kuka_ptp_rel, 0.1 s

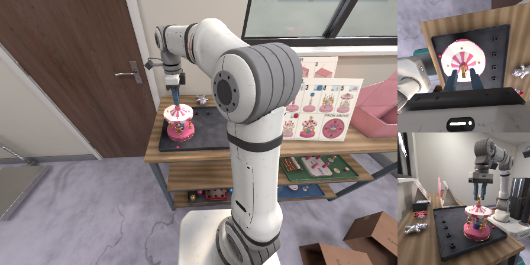R joints -26 16 80 -1 84 118, 525 224 205, 0 -1 -100, 100 -4 1, 30. Torso joints 334. Base. Camera 5 147 518, 71 -3 -71, -4 -100 0

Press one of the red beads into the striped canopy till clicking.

PTP_REL {A1 -0.03, A2 -0.06, A3 -1.61, A4 0.00, A5 1.66, A6 0.02}
